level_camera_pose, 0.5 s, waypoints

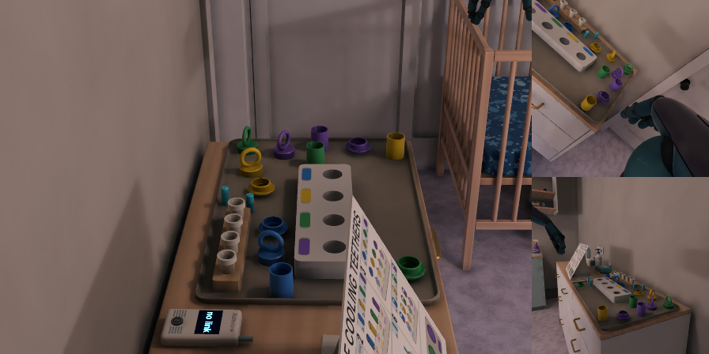R 488 530 1630, 0 100 0, -100 0 -7, 96, tips 15 -12 123, 21 106 124, 4 106 125, -13 107 122, -28 104 102. Base. Camera 839, -2 48 87, 100 4 0
R622632658500600500400500493096t500500500i500500500m500500500r500500500l500500500 B500500500

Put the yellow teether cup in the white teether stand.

R622633658500600500400500493096 B593428467
